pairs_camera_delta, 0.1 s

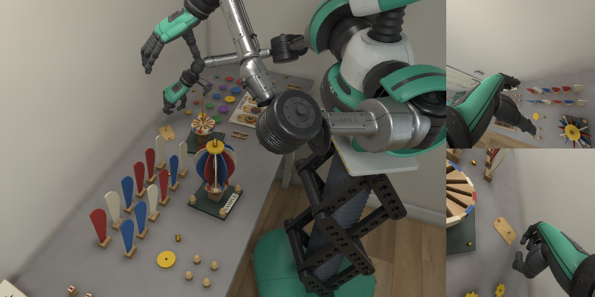R -198 -150 1509, -13 59 79, -81 39 -43, 8, tips 18 31 106, 18 64 108, 6 44 74, -10 40 66, -21 39 60. L -114 -201 860, 0 74 67, 99 -8 9, 96, tips 15 12 123, 21 -106 124, 4 -106 125, -13 -107 122, -28 -104 102. Base. Camera 975, 0 -74 -68

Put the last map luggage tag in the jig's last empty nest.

R: position x=-28 y=+29 z=-17 rotation rx=+2.5 ry=-8.3 rz=-4.2 grip=-1 thumb thumb_x=+0 thumb_y=+0 thumb_z=+0 index index_x=+0 index_y=+0 index_z=+0 middle middle_x=+0 middle_y=+0 middle_z=+0 ring ring_x=+0 ring_y=+0 ring_z=-1 little little_x=+0 little_y=+0 little_z=+0 | L: position x=+0 y=+0 z=+0 rotation rx=+0.1 ry=+0.0 rz=+0.0
